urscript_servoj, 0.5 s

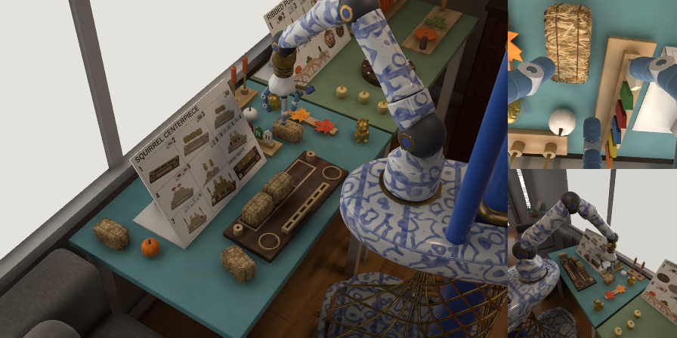R joints 40 43 6 94 -5 43 -81, 467 -295 122, 0 1 -100, 67 74 1, 70, tips 0 -43 146, 37 22 146, -37 21 146. Torso joints 564. Base. Camera 163 1167 1320, 19 -69 -70, -97 -26 -1
servoj([0.7024, 0.7538, 0.0996, 1.6403, -0.0874, 0.7570, -1.4057])
rq_move(129)
set_thumb([0.000, -0.043, 0.146])
set_index([0.037, 0.022, 0.146])
set_middle([-0.037, 0.021, 0.146])
set_torso([0.564])
set_base([0.000, 0.000, 0.0000])

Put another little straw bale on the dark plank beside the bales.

servoj([0.7202, 0.8886, 0.0706, 1.5484, -0.0828, 0.7115, -1.3749])
rq_move(128)
set_thumb([0.000, -0.044, 0.146])
set_middle([-0.038, 0.021, 0.146])
